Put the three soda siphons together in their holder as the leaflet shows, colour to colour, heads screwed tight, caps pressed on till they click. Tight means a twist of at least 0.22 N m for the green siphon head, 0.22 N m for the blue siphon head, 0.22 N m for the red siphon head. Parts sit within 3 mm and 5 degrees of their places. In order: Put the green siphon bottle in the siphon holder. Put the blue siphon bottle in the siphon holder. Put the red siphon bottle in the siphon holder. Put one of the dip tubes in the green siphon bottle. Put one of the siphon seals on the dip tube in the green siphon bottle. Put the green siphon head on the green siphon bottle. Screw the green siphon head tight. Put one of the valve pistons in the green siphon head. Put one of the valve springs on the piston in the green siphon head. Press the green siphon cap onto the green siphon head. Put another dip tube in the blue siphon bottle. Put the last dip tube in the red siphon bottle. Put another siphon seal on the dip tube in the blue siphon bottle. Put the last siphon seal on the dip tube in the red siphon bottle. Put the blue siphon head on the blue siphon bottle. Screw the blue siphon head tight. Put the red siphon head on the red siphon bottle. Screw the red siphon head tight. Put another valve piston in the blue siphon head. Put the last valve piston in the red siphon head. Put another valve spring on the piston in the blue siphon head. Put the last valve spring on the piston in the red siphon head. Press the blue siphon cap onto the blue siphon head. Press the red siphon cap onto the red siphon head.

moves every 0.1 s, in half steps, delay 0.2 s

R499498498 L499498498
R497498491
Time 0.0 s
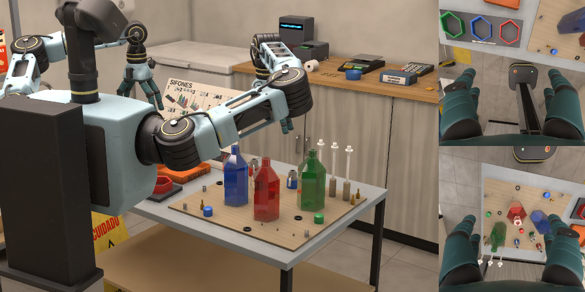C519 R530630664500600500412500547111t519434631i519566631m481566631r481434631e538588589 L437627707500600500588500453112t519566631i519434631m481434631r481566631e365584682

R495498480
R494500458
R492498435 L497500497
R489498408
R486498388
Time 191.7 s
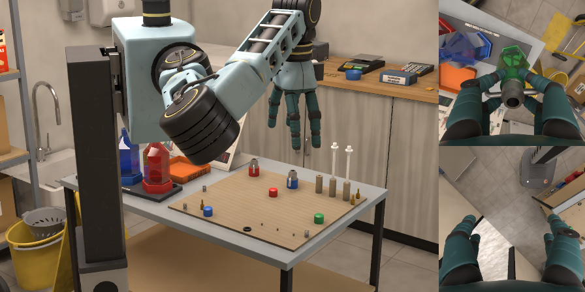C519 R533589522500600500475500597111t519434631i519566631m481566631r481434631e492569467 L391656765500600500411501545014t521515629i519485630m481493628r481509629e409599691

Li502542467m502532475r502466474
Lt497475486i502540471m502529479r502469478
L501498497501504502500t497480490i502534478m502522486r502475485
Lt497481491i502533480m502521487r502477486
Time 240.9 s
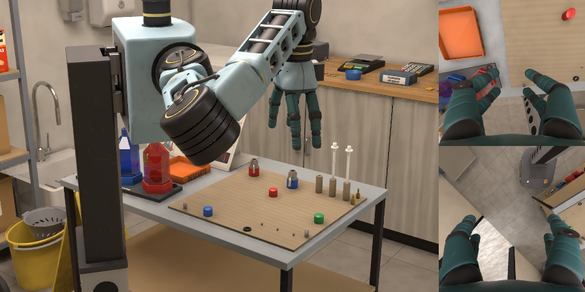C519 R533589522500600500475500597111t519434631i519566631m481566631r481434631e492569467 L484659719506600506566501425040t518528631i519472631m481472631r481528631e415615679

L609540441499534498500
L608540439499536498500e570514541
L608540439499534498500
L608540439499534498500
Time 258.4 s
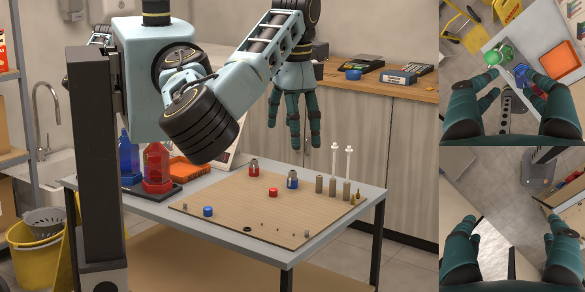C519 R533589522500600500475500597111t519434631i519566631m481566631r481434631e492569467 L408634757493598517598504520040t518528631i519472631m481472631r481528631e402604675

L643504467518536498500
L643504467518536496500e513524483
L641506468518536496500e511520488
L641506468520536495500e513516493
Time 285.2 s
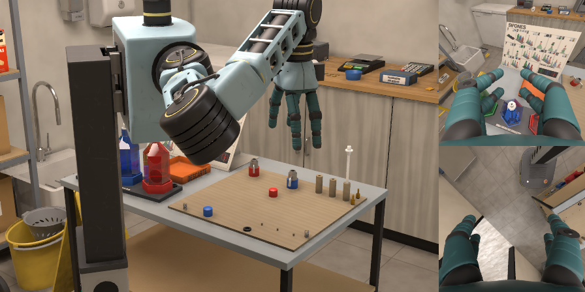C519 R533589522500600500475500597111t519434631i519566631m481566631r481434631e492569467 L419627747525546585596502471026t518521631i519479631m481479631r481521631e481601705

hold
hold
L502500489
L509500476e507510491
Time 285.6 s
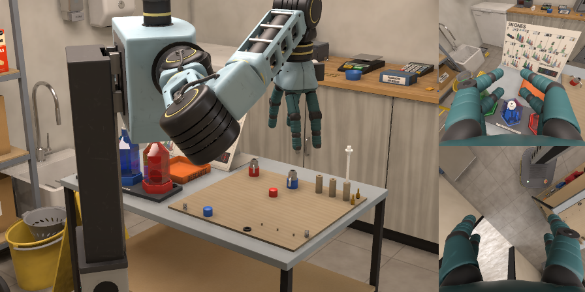C519 R533589522500600500475500597111t519434631i519566631m481566631r481434631e492569467 L419627747525546585596501471026t518521631i519479631m481479631r481521631e481599706

L517500458e516570443
L527500444e523604407
L540504444497502499500e533590406
L553508458497502499500e547544428
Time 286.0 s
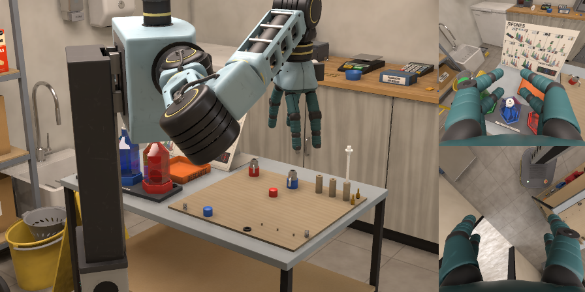C519 R533589522500600500475500597111t519434631i519566631m481566631r481434631e492569467 L420627743524547585596502472026t518521631i519479631m481479631r481521631e483607699

L565514492497502499500
L574518525
L572518549498502501500
L562516557
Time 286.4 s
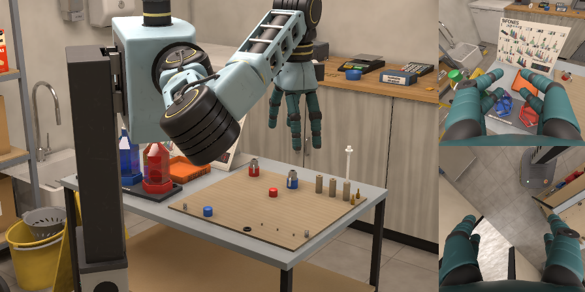C519 R533589521500600500475500597111t519434631i519566631m481566631r481434631e492569467 L429629737525548584596501471026t518521631i519479631m481479631r481521631e492612688

L543512551
L527508539
L512506523
hold
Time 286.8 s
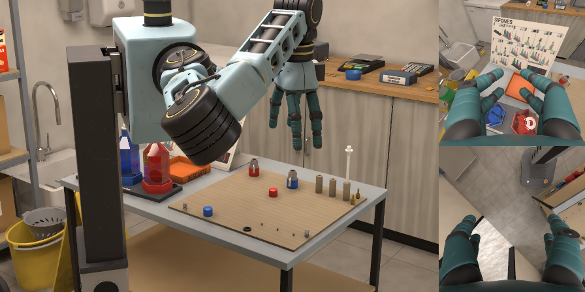C519 R533589522500600500475500597111t519434631i519566631m481566631r481434631e492569467 L439631746526549583595501470026t518521631i519479631m481479631r481521631e500608684

hold
hold
hold
B501499496
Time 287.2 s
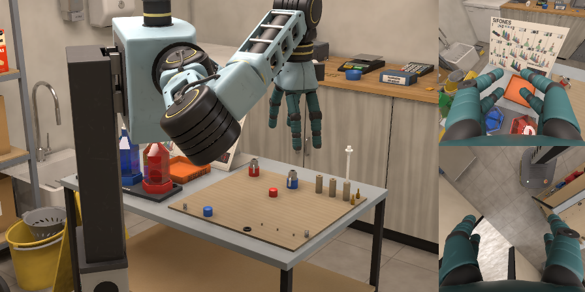C519 R533589522500600500475500597111t519434631i519566631m481566631r481434631e492569467 L441632748526549584595501470026t518521631i519479631m481479631r481521631e500608683

B505495484
B510490466
B514486449
L506494494500500500500 B516483437
B518480431
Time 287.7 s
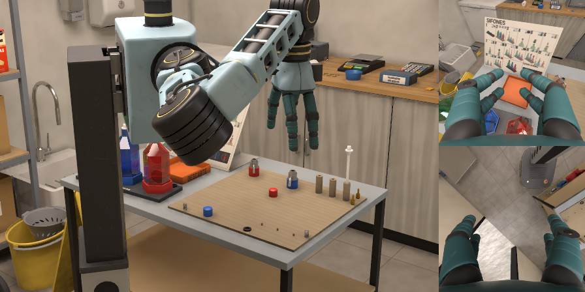C519 R531588516500600500481500598111t519434631i519566631m481566631r481434631e486569462 L453632747531549582593501464026t518521631i519479631m481479631r481521631e512608677

L499498498 B519480431
B518482436
B514485447
B510489462
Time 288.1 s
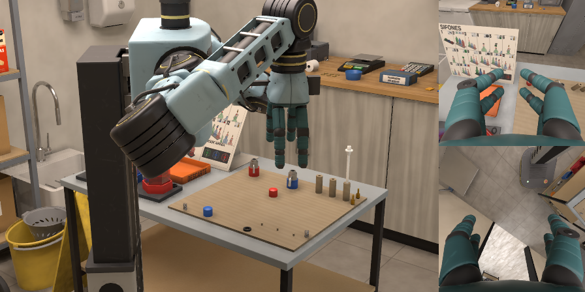C519 R525589495500600500500500600111t519434631i519566631m481566631r481434631e470569452 L494632737546549574585501447026t518521631i519479631m481479631r481521631e537608658

B505494480
hold
hold
hold
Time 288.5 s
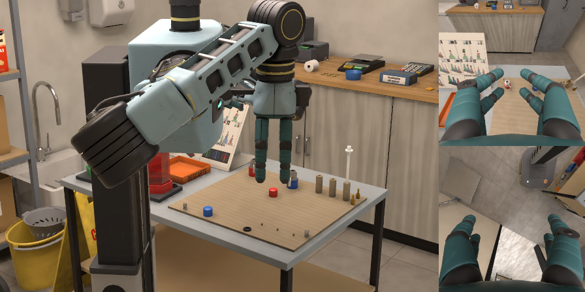C519 R521589485500600500510500600111t519434631i519566631m481566631r481434631e463569449 L512631729553549570579501439026t518521631i519479631m481479631r481521631e545608649

hold
hold
hold
hold
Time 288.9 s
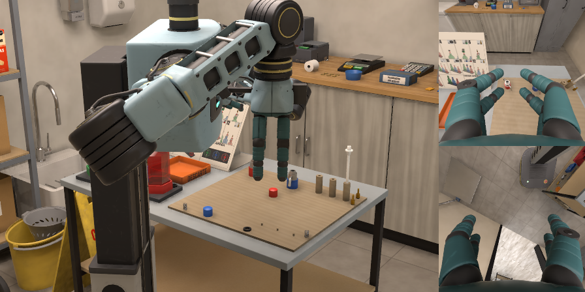C519 R520589486500600500510500600111t519434631i519566631m481566631r481434631e463569449 L511632730553549569579501439026t518521631i519479631m481479631r481521631e545608649

hold
hold
hold
hold
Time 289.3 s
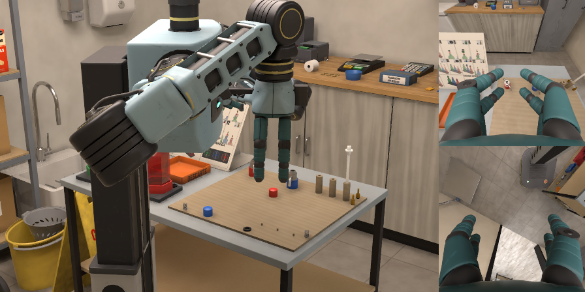C519 R520589486500600500510500600111t519434631i519566631m481566631r481434631e463569449 L511632730553549569579501439026t518521631i519479631m481479631r481521631e545608649

L505500490500504500500
L514500478500510500500
L530502460498522501500
L547504446498532501500
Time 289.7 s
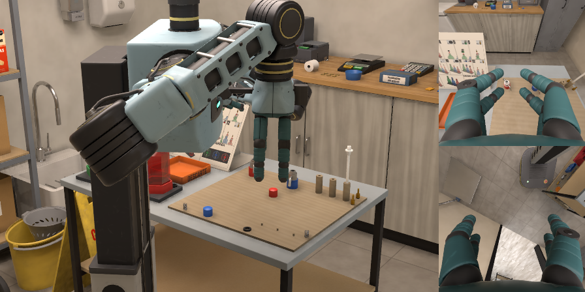C519 R520589486500600500510500600111t519434631i519566631m481566631r481434631e463569449 L512632729554549569578501438026t518521631i519479631m481479631r481521631e545608648

L567506430498544501500
L580508421496552501500
L592510417497558503500
L599514421497560503500
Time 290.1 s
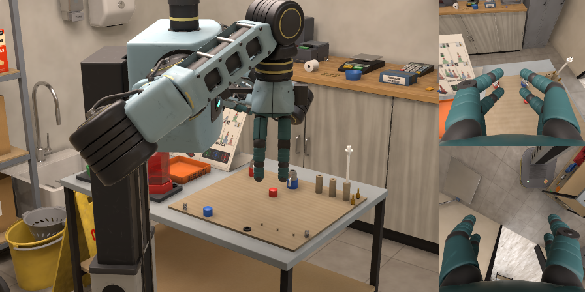C519 R520589486500600500510500600111t519434631i519566631m481566631r481434631e463569449 L522633718567550555563501423026t518521631i519479631m481479631r481521631e545610641

L605516430499562503500e479528433
L610520438498564501500e458546434
L614522452497566503500e444558450
L618526463497566503500e442554474
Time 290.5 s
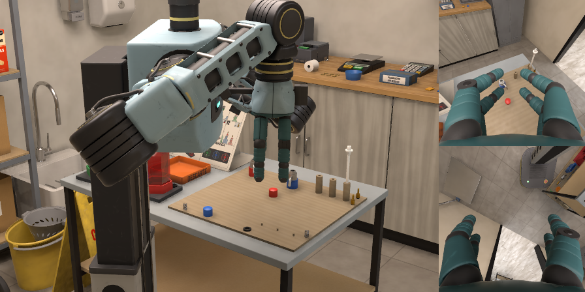C519 R520589486500600500510500600111t519434631i519566631m481566631r481434631e464569449 L539635705580552530534501406026t518521631i519479631m481479631r481521631e543613630

L621530477497566503500e453544504
L624532491499566503500e466530531
L625534505499564503500
L625534518501562502500
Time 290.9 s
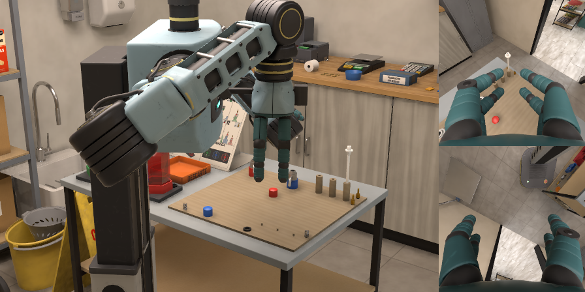C519 R520589486500600500510500600111t519434631i519566631m481566631r481434631e463569449 L560640699584555497497500400026t518521631i519479631m481479631r481521631e535621629

L622536529501558502500
L619534539501554502500
L606532541503548501500
L590526540503542501500
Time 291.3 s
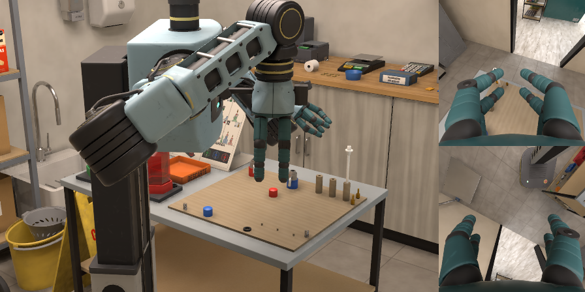C519 R520589486500600500510500600111t519434631i519566631m481566631r481434631e463569449 L578645701578556472466500406026t518521631i519479631m481479631r481521631e534622639

L566520532503530501500
L544514523503520501500
L524506515
hold
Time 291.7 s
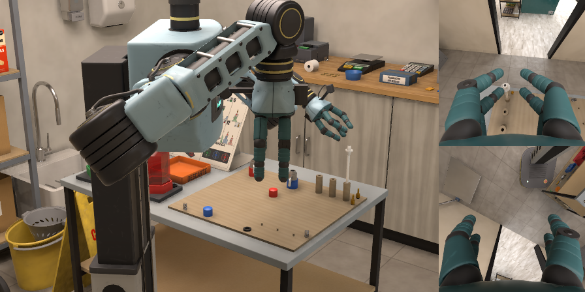C519 R520589486500600500510500600111t519434631i519566631m481566631r481434631e463569449 L594650707568557453444499417026t518521631i519479631m481479631r481521631e534615659

L503500503
hold
L498500501500500500500
hold
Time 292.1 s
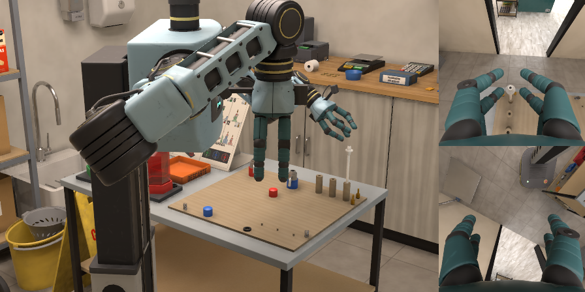C519 R520589486500600500510500600111t519434631i519566631m481566631r481434631e463569449 L596650708567557453443500418026t518521631i519479631m481479631r481521631e534614662

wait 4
L497498499
hold
L497498499
hold
hold
L499502498
L501508497
L505516496
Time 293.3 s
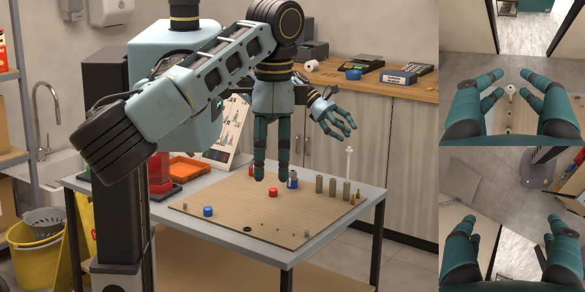C519 R520589486500600500510500600111t519434631i519566631m481566631r481434631e463569449 L595650708567557453443500418026t518521631i519479631m481479631r481521631e534614662

L509522497
L511526496
L513528493
L511524494502500499500
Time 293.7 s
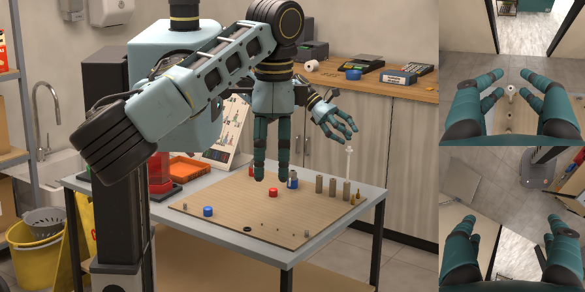C519 R520589486500600500510500600111t519434631i519566631m481566631r481434631e463569449 L597654707567557453443500418026t518521631i519479631m481479631r481521631e534614662

L509518495
L505512496
L503508497
hold
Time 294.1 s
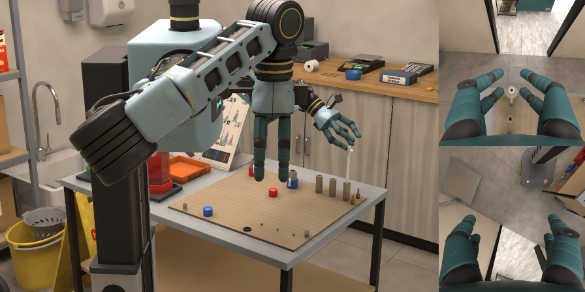C519 R520589486500600500510500600111t519434631i519566631m481566631r481434631e463569449 L599657706567557453442500418026t518521631i519479631m481479631r481521631e533614662

hold
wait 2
Lt500494500i500505500m500504500r500496500
hold
Lt500494500i500505500m500504500r500496500
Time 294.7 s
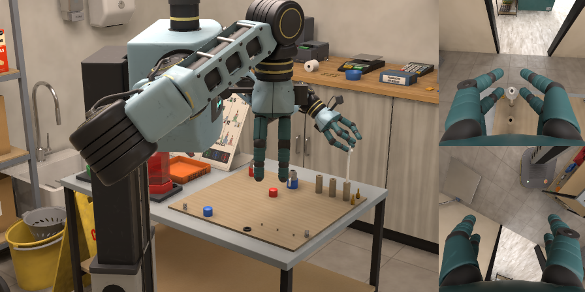C519 R520589486500600500510500600111t519434631i519566631m481566631r481434631e463569449 L599658706567557453443500418026t518521631i519479631m481479631r481521631e533614662

Lt500494500i500505500m500504500r500496500
Lt500494500i500505500m500504500r500496500
Lt500494500i500505500m500504500r500496500
Lt500494500i500505500m500504501r500496501
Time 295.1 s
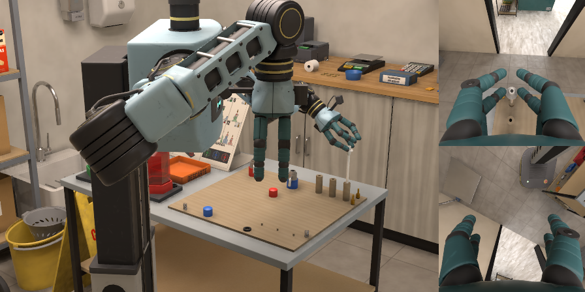C519 R520589486500600500510500600111t519434631i519566631m481566631r481434631e463569449 L599658706567557453443500418013t518514631i519485631m481483631r481517631e533614662

Lt500494500i500505500m500504501r500496501
Li500505500m500505500r500495500
Li500505500m500501500r500499500
L497494499t500495498i500506497m500508497r500492497
